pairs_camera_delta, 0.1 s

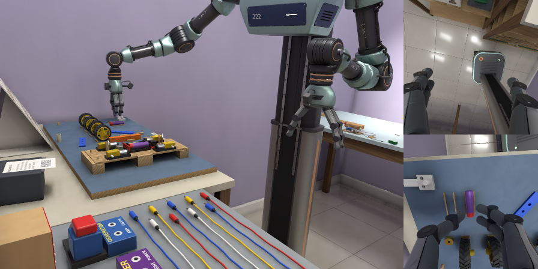R -391 -104 1434, -3 97 26, 55 23 -80, 19, tips 0 -19 146, 12 18 147, -12 17 147. L 315 7 887, -4 96 26, -69 -22 69, 126, tips 0 75 145, 12 -74 147, -12 -74 147. Base. Camera 379, 4 -96 -27

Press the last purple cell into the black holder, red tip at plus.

R: position x=-3 y=+15 z=+7 rotation rx=+0.3 ry=-0.2 rz=+0.6 grip=-1 thumb thumb_x=+0 thumb_y=+1 thumb_z=+0 index index_x=+0 index_y=-1 index_z=+0 middle middle_x=+0 middle_y=-1 middle_z=+0 | L: position x=+0 y=+0 z=+0 | base forward=+0 left=+0 turn_left=+0.0
